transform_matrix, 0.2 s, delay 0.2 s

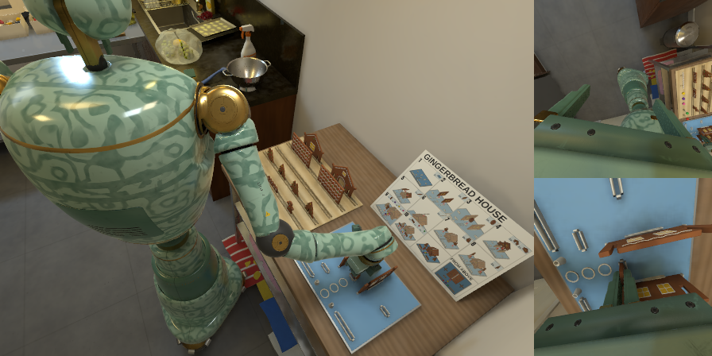R -130 -647 67, 0 0 -100, 50 -86 0, 6. L 346 223 520, 0 0 -100, 0 -100 0, 110. Base. Camera -477 -337 942, 64 0 -77, 4 -100 3
right matrix: 0.865 0.502 -0.001 -0.130 0.502 -0.865 -0.005 -0.647 -0.003 0.004 -1.000 0.067; gripper: 0.006
left matrix: 1.000 0.001 0.000 0.346 0.001 -1.000 -0.001 0.223 0.000 0.001 -1.000 0.520; gripper: 0.110
base: 0.000 0.000 0.000

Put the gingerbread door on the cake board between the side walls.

right matrix: 0.864 0.503 -0.001 -0.130 0.503 -0.864 -0.006 -0.647 -0.004 0.005 -1.000 0.061; gripper: 0.007
